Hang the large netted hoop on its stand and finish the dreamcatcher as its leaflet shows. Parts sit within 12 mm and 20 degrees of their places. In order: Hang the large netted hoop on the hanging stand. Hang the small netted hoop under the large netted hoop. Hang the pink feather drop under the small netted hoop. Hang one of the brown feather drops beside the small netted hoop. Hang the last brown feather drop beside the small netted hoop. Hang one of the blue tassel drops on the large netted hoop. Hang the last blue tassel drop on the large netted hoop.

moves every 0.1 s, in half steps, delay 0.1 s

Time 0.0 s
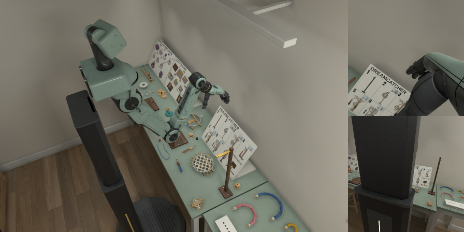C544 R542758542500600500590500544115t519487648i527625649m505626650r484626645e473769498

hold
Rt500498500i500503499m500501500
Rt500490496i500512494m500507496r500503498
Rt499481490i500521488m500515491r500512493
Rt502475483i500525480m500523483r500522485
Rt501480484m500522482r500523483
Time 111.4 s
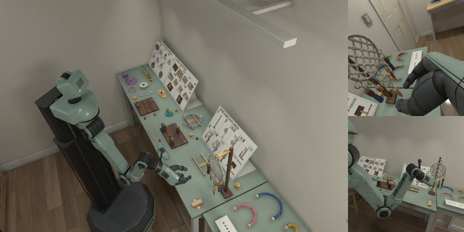C544 R495808453570556544540520411015t520532649i520580651m508553589r486548579e402846479

done
